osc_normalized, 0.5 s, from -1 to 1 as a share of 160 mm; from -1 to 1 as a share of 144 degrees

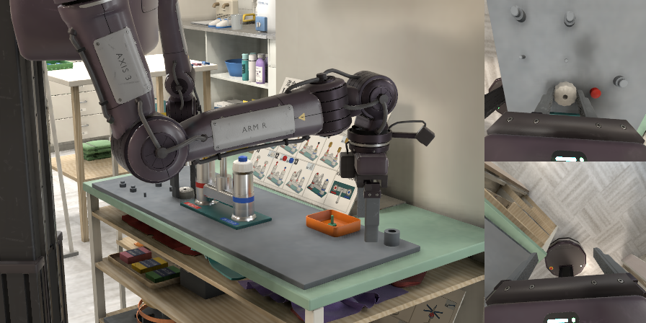R 477 -37 178, 0 0 -100, 0 -100 0, 110. L 101 635 28, 0 0 -100, 78 63 0, 44. Base. Camera 335 -1282 608, -5 97 -25, 100 4 -2

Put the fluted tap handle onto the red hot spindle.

[0.000, 0.000, 0.000, 0.000, 0.000, 0.000, -1.00, 0.026, -0.027, 0.412, 0.000, 0.000, 0.000, 0.42, 0.000, 0.000, 0.000]
